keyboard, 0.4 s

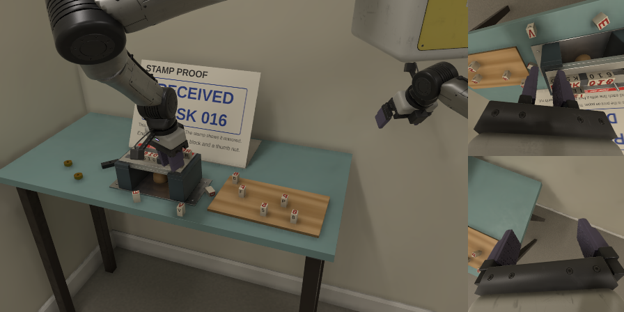R 440 461 959, -11 82 56, 98 0 19, 94. L -159 529 854, 10 99 12, -74 -1 67, 26. Base. Camera 1422, 0 52 86, 100 0 0

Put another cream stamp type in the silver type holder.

L> d11 f63 s35 i2 q19 l1
